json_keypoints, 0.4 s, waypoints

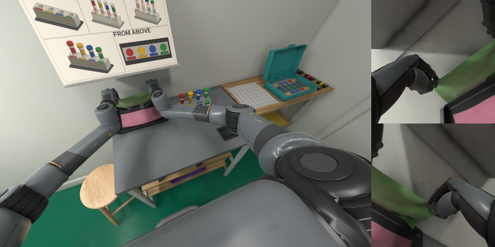R 787 -78 934, 63 -1 -77, 77 0 63, 0, tips 17 40 122, 24 56 125, 6 56 124, -14 43 56. L 785 122 934, 63 1 -78, -78 1 -63, 0, tips 17 -43 122, 24 -57 125, 6 -51 122, -14 -43 57. Base. Head -22 51. Camera 120 -29 1412, 58 -24 -78, -37 -93 0
{"right": {"points": [711.2, -76.8, 1026.5, 779.6, -78.0, 927.4, 795.1, -78.0, 940.1], "thumb": [17.3, 40.3, 121.8], "index": [24.3, 55.8, 124.9], "middle": [5.6, 56.2, 123.6], "ring": [-13.6, 42.7, 56.1]}, "left": {"points": [709.6, 121.2, 1027.8, 776.9, 122.0, 927.9, 792.5, 121.7, 940.4], "thumb": [16.9, -42.8, 121.9], "index": [24.4, -57.2, 124.7], "middle": [5.6, -51.1, 122.4], "ring": [-13.6, -42.9, 56.8]}, "base": [0.0, 0.0, 0.000], "head": [-0.384, 0.892]}

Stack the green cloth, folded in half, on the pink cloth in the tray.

{"right": {"points": [676.1, -77.3, 982.7, 719.2, -78.6, 870.3, 737.2, -78.5, 879.0], "thumb": [17.9, 48.9, 118.6], "index": [23.4, 48.9, 122.5], "middle": [5.6, 51.9, 121.2], "ring": [-13.4, 42.3, 56.3]}, "left": {"points": [675.6, 121.2, 983.9, 718.0, 122.9, 871.2, 736.1, 122.7, 879.8], "thumb": [18.2, -50.7, 119.0], "index": [23.5, -50.2, 122.3], "middle": [5.6, -50.1, 122.0], "ring": [-13.4, -43.5, 56.0]}, "base": [-0.1, 0.0, 0.000]}
